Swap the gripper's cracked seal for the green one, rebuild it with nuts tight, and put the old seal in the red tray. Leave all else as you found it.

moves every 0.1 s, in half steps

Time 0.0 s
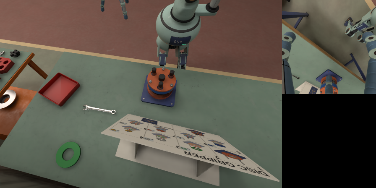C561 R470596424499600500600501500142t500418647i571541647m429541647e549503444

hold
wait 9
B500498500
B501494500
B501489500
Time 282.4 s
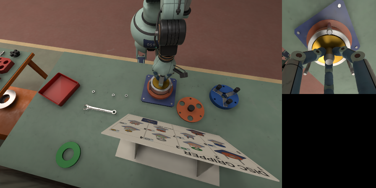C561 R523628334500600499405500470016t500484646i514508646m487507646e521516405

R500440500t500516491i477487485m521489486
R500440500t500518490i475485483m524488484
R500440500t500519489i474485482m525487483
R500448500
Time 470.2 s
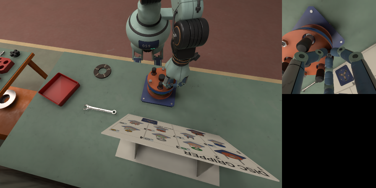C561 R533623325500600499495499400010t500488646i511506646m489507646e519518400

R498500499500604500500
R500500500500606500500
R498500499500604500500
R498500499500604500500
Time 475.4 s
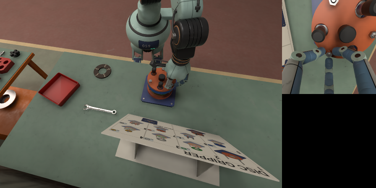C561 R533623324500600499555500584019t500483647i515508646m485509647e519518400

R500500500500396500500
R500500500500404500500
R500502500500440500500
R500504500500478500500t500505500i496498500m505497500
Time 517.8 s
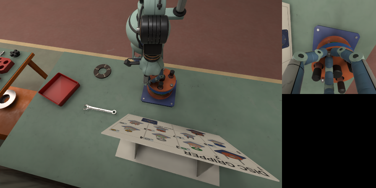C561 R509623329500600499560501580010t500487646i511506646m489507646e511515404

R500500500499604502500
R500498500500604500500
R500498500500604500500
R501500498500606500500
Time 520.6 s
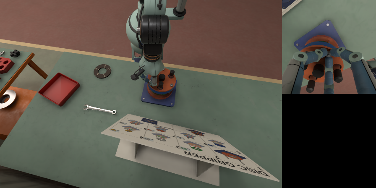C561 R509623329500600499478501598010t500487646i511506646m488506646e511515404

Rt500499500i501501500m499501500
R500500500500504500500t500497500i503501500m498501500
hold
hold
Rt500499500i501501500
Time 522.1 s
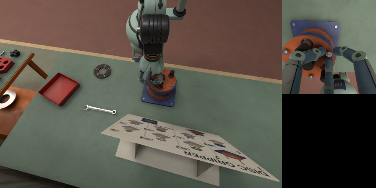C561 R509623329500600499417500555018t500483646i515509646m486508647e511515404

R499500502500396500500
R500500500500396500500t500499501
R500500500500394500500
R500500500501396498500
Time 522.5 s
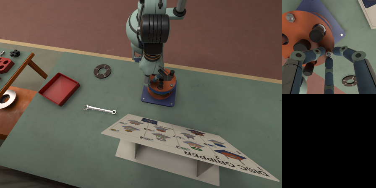C561 R509623329500600499402499480019t500482647i515509646m485509647e511515404

R500498500501396498500
R500500500500396500500
R500500500500396500500
R500500500500396500500
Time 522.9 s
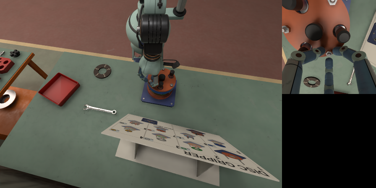C561 R509623330500600499437499423020t500482647i515509646m485509647e511515404

R500500500500396500500
R500500500500396500500
R500500500500396500500
R502500501500396500500i503499501
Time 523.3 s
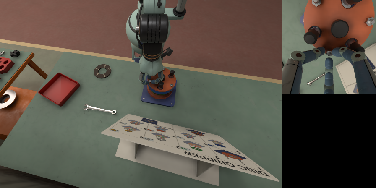C561 R509623330500600499520499402019t500482647i514508646m485509647e511515404

R503500499500396500500
R501500498500396500500
R500502500500396500500
R499500502500396500500
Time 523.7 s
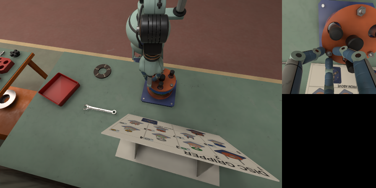C561 R509623329500600499583499444019t500482647i515509646m485509647e511515404

R500500500500396500500
R500500500500394500500
R500500500500396500500
R500500500500396500500
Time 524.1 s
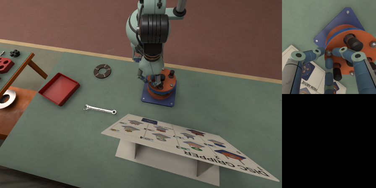C561 R509622329500600499598500519018t500482647i513509646m485509647e511515404

R499502502500396500500
R499502502500396500500
R504500501499394502500
R503500499497394501500m499502501
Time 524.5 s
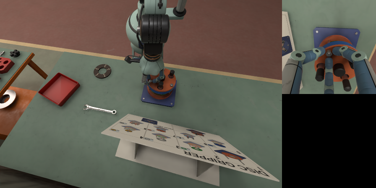C561 R509623329500600500564500577019t500482647i515509646m485508646e511515404

R500500500500402500500
R497502501500440500500
R500504500t500506500i496498500m504497500
hold
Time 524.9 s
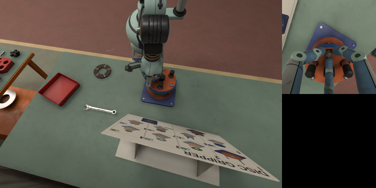C561 R509623329500600499522501597015t500485647i514508647m486508647e511515404

Rt500506500i496498500m505497500
Rt500501499i496498500m501499499
Rt500504498i497498498m504497498
Rt500507496i494496496m508495495
R500500500500506500500t500506498i495497497m506496497
R500500500500542500500t500505498i496498498m505497497
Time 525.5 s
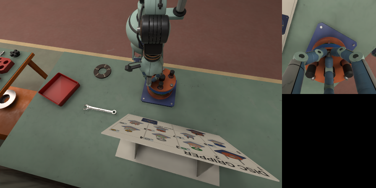C561 R509623329500600499524501597011t500487647i512506646m488507647e511515404

R500500500500582500500
R500500500500600500500
R500500500500604500500i495499498m505496498
R500500500500604500500i494498497m505495497
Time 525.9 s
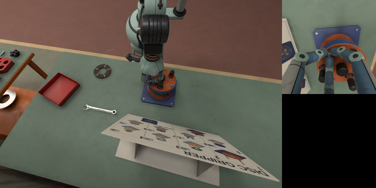C561 R509623329500600499580501560010t500488647i512506646m489507646e511515404

R500500500500606500500t500505497
R500502500500604500500
R500502500500604500500t500505498
R500500500500604500500
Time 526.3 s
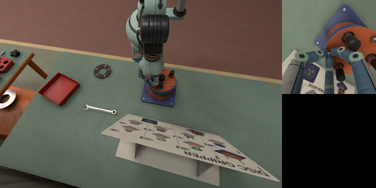C561 R509623329500600499599500485009t500488646i511506646m490507646e511515404

R500500500500604500500
R500500500500604500500
R500500500500604500500
R500500500500604500500
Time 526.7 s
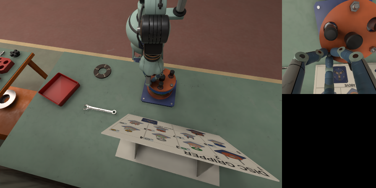C561 R509623330500600499559499419009t500488647i511506646m490507646e511515404

R500500500500602500500i494499498m504495498
R500500500500604500500
R500500500500604500500
R500500500500604500500
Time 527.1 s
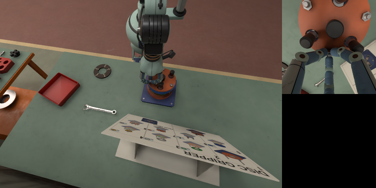C561 R509623330500600499485499401009t500488647i511506646m489506646e511515404

R500502500500604500500
R498502499500606500500
R498500499500604500500
R500500500500604500500
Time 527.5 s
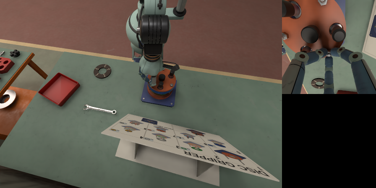C561 R509623330500600499420500441009t500488647i511506646m489506646e511515404

R500502500500602500500
R500502500500604500500
R500500500499604502500
R500500500499606502500
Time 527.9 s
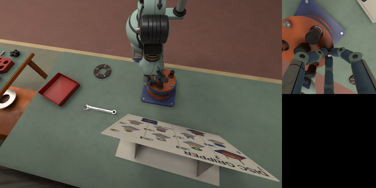C561 R509623329500600499401500514009t500488647i511506646m489506646e511515404

R500500500500606500500
R498500499500604500500
R498502499500604500500
R500502500500604500500
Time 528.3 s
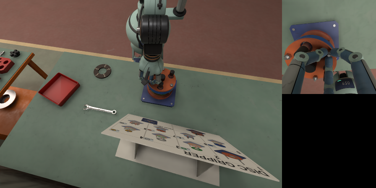C561 R509623329500600499440501580009t500488647i510506646m489506647e511515404

R500500500500596500500t500504498i496499498m503497498
R500500500500560500500t500501499i499499499m501499499
R500500500500522500500t500499500i501500500m499501500
Rt500497500i503502500m497501500
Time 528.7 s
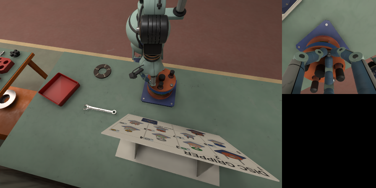C561 R509623329500600499483501599010t500487647i511506646m488507647e511515404

Rt500496500i504502500m496502500
Ri503502500
Rt500497500
Rt500499500
hold
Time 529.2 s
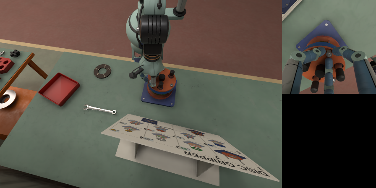C561 R509623329500600499483501599019t500482647i515508646m484508647e511515404

hold
R500498500500456500500
R500498500500412500500
R500498500500396500500
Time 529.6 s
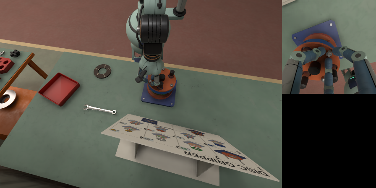C561 R509623329500600499445501583018t500482647i515509646m485506646e511515404

R500500500500396500500
R499502502500394500500m500503501
R499500502500394500500m499502501
R500500500500396500500m500501500
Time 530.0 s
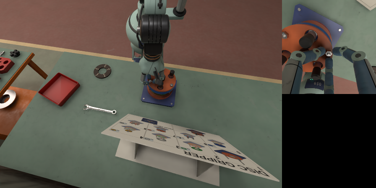C561 R509623329500600499402500519019t500483647i515509646m485509647e511515404

R500500500500396500500
R500500500500396500500
R500500500501396498500
R500500500501396498500
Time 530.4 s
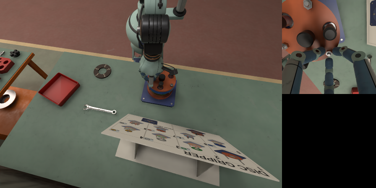C561 R509623329500600499417500444019t500483647i515509646m485509646e511515404

R500500500500396500500
R500500500500396500500
R500500500500396500500
R500500500500396500500
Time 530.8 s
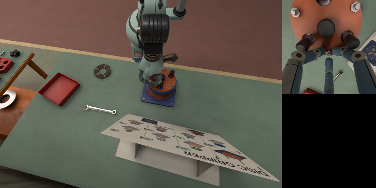C561 R509623329500600499480499402018t500483647i513509646m485509646e511515404

R500500500500396500500
R502500501500396500500i504499501
R503500499500396500500
R500500500500394500500
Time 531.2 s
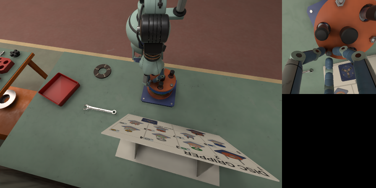C561 R509623329500600499555499417019t500483647i515508646m485509646e511515404

R500500500500396500500
R500500500500396500500i500501500
R500500500500396500500
R500500500500396500500
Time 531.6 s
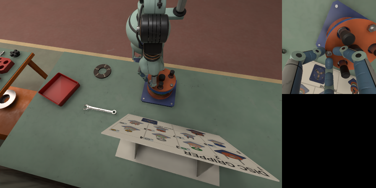C561 R509623329500600499596499471019t500483647i515509646m485509646e511515404

R500500500500396500500
R500500500500396500500
R499502502500396500500i502498501
R499502502500396500500i503499501
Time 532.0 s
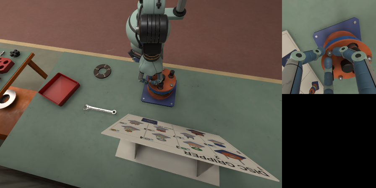C561 R509622329501600499584500554017t500483647i515509646m486506646e511515404

R502502501499394502500
R502500501499394502500i500500501m498502501
R500500500500404500500i499500500
R500502500500438500500i499500500
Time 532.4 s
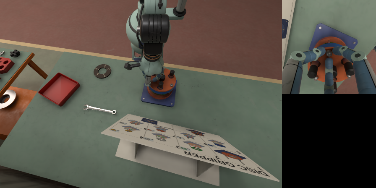C561 R509623329500600499526501596019t500483647i515509647m485509647e511515404

R500504500t500506500i494497500m504497500
Ri495497500
Rt500506500i495497500m505497500
Rt500501499i499499499m505497499
Rt500504498i495497497m504498498
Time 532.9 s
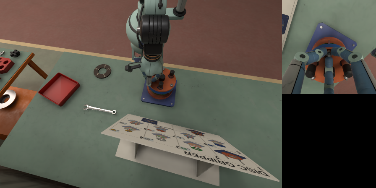C561 R509623329500600499522501597012t500487648i512507648m487507647e511515404

Rt500506497i492495496m507496496
R500500500500506500500i493496497m505497497
R500500500500544500500t500505498
R500502500500584500500m505497497
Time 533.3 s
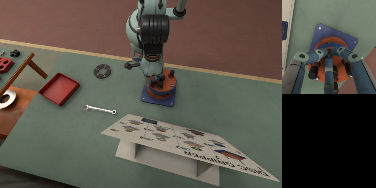C561 R509623329500600499544501590010t500488647i512506647m488507647e511515404

R500502500500600500500i493497496m505496497
R500500500500602500500i492497496
R500500500500604500500
R500500500500604500500m506496497
